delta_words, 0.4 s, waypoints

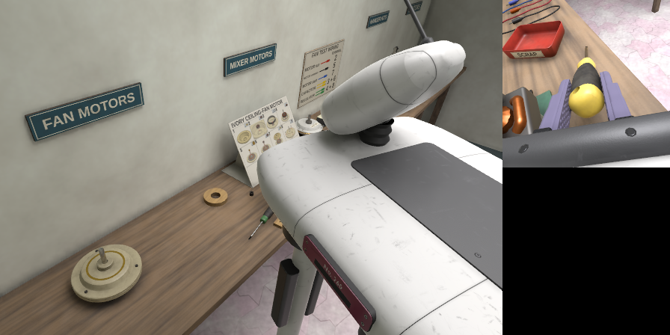R 302 846 1168, 77 43 46, 51 0 -86, 33. Base. Camera 919, 3 57 82, 100 -5 0

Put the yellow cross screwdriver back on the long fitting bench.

R left 12 down 48 near 7 tipaway 0 close 10 B500500500
